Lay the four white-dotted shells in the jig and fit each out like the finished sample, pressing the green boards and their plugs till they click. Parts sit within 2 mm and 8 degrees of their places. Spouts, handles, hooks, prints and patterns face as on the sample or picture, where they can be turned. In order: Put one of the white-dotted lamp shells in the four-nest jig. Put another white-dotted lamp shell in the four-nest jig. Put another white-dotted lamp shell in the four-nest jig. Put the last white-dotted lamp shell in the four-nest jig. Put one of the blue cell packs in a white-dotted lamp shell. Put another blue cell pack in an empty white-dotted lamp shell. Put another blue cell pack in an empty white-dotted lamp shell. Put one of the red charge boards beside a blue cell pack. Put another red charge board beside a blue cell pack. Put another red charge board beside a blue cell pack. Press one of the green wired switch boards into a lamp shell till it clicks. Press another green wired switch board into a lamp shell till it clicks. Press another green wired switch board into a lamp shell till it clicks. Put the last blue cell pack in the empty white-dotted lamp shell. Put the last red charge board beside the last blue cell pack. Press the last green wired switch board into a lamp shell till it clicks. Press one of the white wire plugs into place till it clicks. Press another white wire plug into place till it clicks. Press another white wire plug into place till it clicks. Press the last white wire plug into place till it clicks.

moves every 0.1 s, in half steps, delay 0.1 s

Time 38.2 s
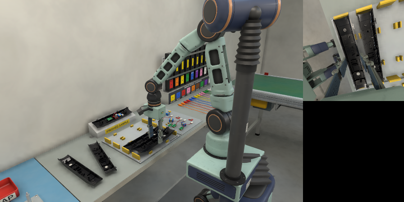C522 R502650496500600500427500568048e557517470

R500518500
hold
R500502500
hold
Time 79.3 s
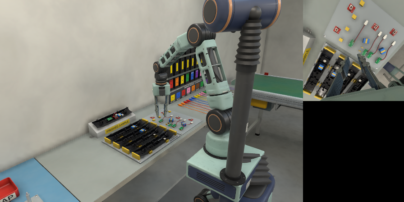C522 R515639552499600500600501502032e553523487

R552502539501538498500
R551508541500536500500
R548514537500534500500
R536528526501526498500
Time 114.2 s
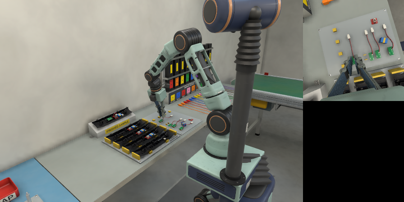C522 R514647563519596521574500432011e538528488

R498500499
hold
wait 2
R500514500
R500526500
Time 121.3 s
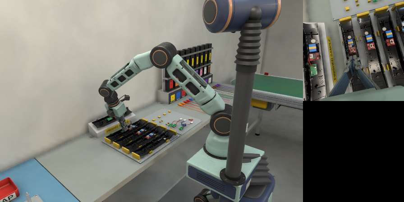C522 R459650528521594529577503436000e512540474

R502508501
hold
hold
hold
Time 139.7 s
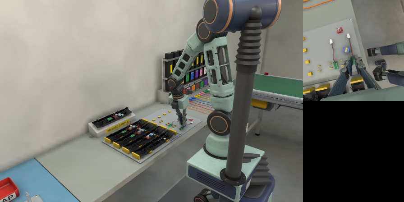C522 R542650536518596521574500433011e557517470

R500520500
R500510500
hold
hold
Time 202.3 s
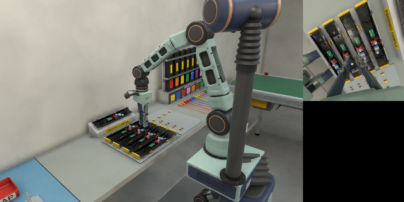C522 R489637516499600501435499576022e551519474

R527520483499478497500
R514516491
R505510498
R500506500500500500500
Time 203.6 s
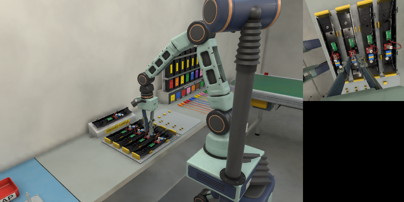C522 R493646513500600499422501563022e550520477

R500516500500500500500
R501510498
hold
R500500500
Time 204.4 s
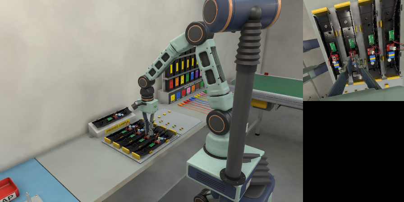C522 R493648513500600499422501563010e549521478

hold
hold
hold
hold
R500488500500502500500
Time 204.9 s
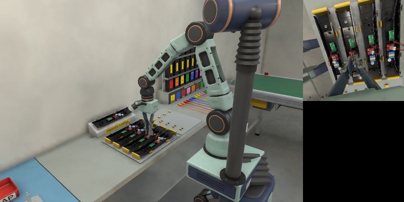C522 R493648513500600499422501563010e549521478

R498478499500506500500
R497482496500518500500
R496494495500532500500
R496500495500538500500
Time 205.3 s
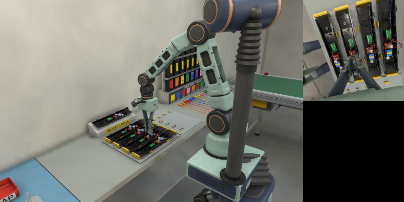C522 R493645513500600499428501570010e550520476

R497500494500538500500
R497500494500538500500
R497500494501538498500
R498502495503534499500
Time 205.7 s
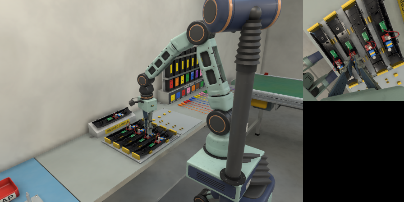C522 R492645511500600499452501588010e549520474

R498502495502534501500
R497500496500554500500
R500500500498578499500
R500500500500594500500
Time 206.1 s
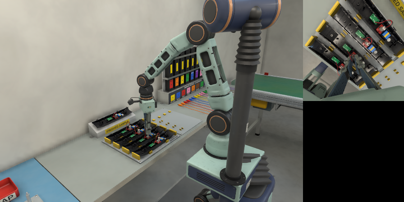C522 R492645511500600500486500599010e548520473

R500500500500600500500
R501500498500592500500
R500500500500576500500
R500500500500548500500
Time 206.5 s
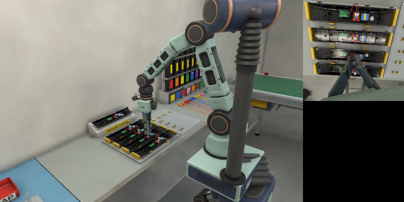C522 R492646511500600500553500585010e547519471

R500500500500526500500
hold
R500500500500502500500
hold
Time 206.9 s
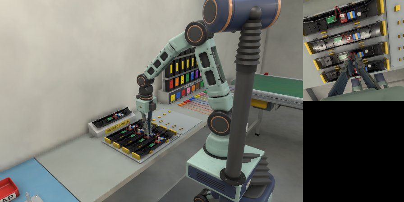C522 R492646511500600500567500574010e547519471

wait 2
R500504500502502501500
R499506502
R499508502502500501500
R499510502
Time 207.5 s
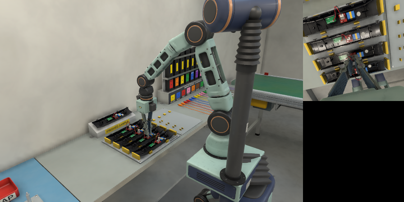C522 R492646511499600501568500574010e547520471

hold
hold
R498510499
R498514499
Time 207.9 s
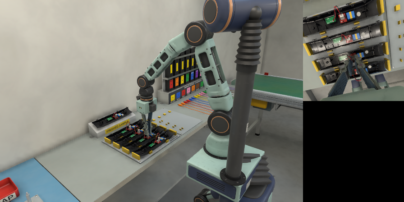C522 R492647511499600501567500574010e546520471

R500518500
R500518500
R500514500
R500516500
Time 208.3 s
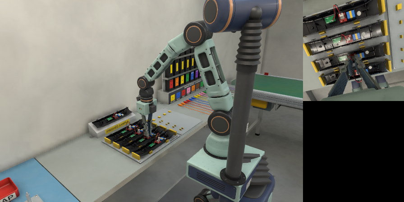C522 R492648511499600501567500574010e546520472

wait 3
R500510500
R502504501
R502500501
R502500501500500500510
R500500500500500500505
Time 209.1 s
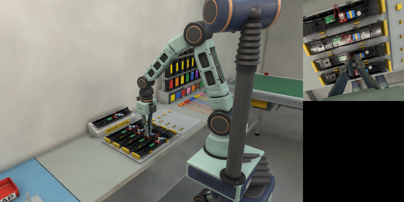C522 R492648511499600501567500574010e546520472

hold
hold
hold
hold
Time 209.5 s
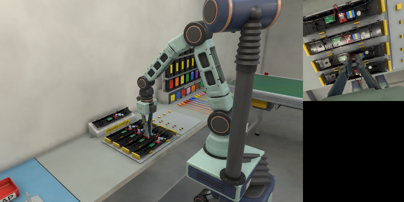C522 R492648511499600501567500574015e546520472

R505494496
R512486490
R513470489
R512456490
R506454494
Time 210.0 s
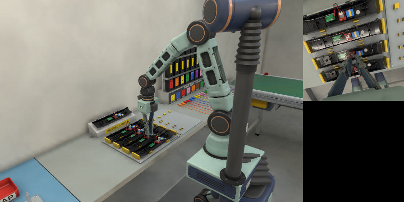C522 R494643509499600501567500574015e552518468

R502464496501494498500
R501480498501456498500
R500494500501414498500
R501500503501394498500
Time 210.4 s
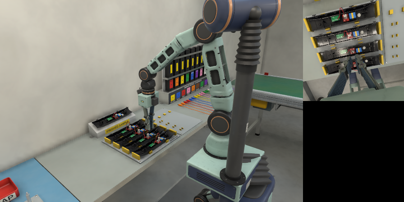C522 R494637508499600502549499587015e555517466

R499502502501390498500
R500500500501390498500
R502500496501396498507
R517500489498422499500
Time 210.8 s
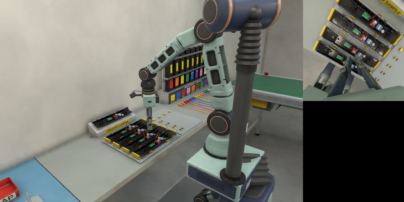C522 R494637508499600502471498596015e555517467

R535500480498448499500
R546502473498462499500
R546504470498464499500
R537512477499472497500
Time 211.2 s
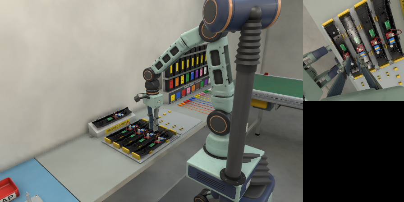C522 R502637504499600500436499577022e561515462

R527518483501480498500
R514516491500488500500
R505510498
hold
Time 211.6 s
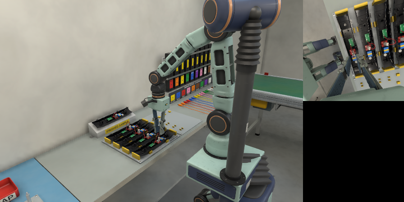C522 R507640501500600500426500567022e563515461

R500502500
hold
hold
hold
R497512501497494501500
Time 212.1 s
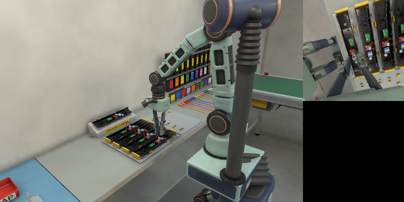C522 R507641501500600500426500567022e563515461

R497524501497490501500
R499530502497492501500
R500526500499496502500
R500522500
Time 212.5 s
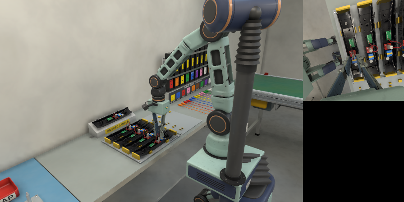C522 R507646501499600498423501563022e559516465

R500516500
R500510500
hold
hold
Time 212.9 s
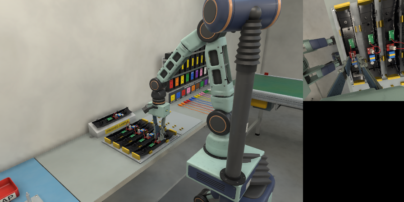C522 R507649501499600498423500563022e558516466

R500498500500500500478
hold
hold
hold
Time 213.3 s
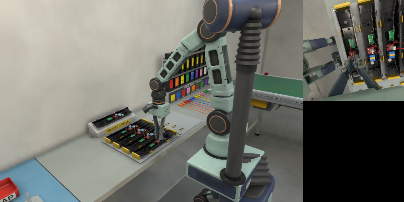C522 R507648501499600498423500563010e558516466

hold
hold
hold
hold
R500490500
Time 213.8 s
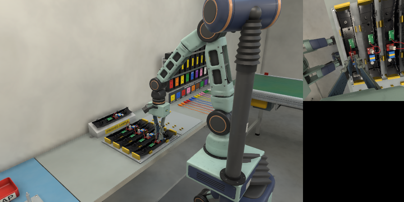C522 R507648501499600498423500563010e558516466

R498480499500506500500
R497482496500520500500
R498492495501532498500
R497498494501536498500
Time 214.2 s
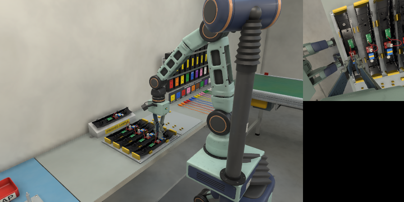C522 R506645500499600499432500573010e560515464

R497500494501536498500
R496502495500538500500
R497502494500538500500
R497502494500534500500
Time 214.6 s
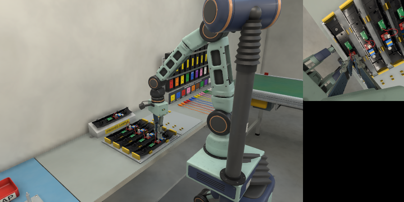C522 R505645499500600499455500589010e559516463

R497500494501534498500
R497500496501554498500
R498500499500576500500
R500500500500594500500
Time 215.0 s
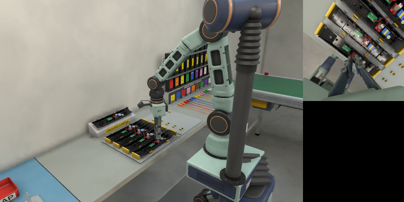C522 R505645498500600500494500600010e559516463

R502500501500604500500
R500500500500592500500
R500500500500576500500
R500500500500548500500
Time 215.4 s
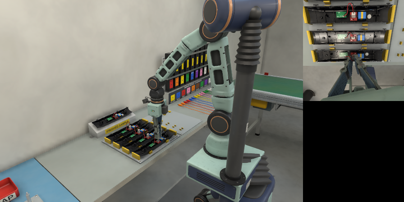C522 R505645498500600500558500582010e559516463

R500500500500526500500
hold
hold
R500500500500502500500
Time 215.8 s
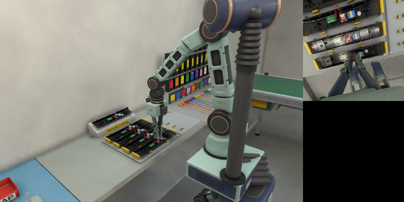C522 R505645498500600500567500574010e559516463

hold
hold
R499504502499500502500
R499508502498502504500
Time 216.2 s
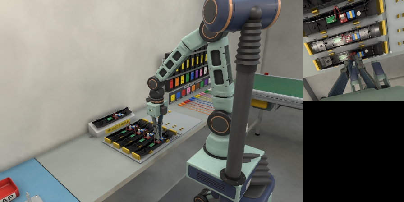C522 R505646498500600500568500574010e559516463

R499510502
R500508500
R500506500
hold
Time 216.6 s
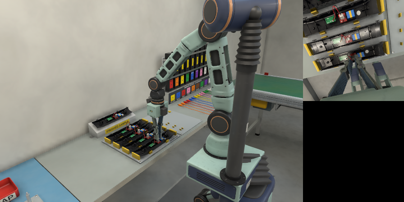C522 R505647498498600499568502573010e558516464

hold
R500508500
R500514500
R500516500
R500516500
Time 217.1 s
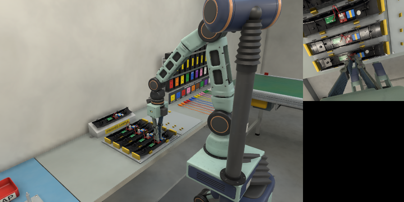C522 R505648498498600499568502573010e557516464

R500514500
R500516500
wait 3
R500508500
R502502501
